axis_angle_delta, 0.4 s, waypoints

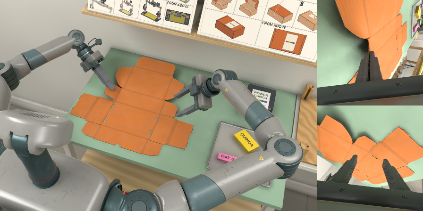R 624 -184 99, 1 60 -80, -88 -38 -29, 70. L 667 141 38, -26 -71 -66, -14 -65 75, 2. Base. Camera -221 -387 1157, 60 20 -78, 33 -94 1

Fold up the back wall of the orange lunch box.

right position: 2.4 -1.0 2.0; rotation: 0.42 0.75 -0.51 40.8
left position: -2.6 0.2 1.4; rotation: -0.01 -1.00 0.00 34.1; gripper: 0.0
base: 0.0 0.0 0.0
